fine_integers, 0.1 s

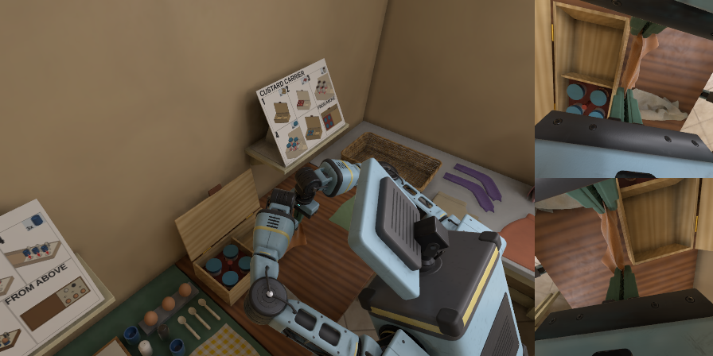R 567 -31 212, 13 1 -99, 99 0 13, 3. L 567 69 214, 12 -13 -98, -99 -1 -12, 3. Base. Camera 82 678 1141, 51 -57 -65, -74 -67 0
56660,-3104,21187,21541,21651,1505,344,56682,6870,21389,22082,-22081,2866,312,0,0,0

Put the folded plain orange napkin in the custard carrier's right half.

58512,-2983,21277,21191,21318,1972,554,58527,6984,21377,22275,-22361,3629,535,-19,-16,-1
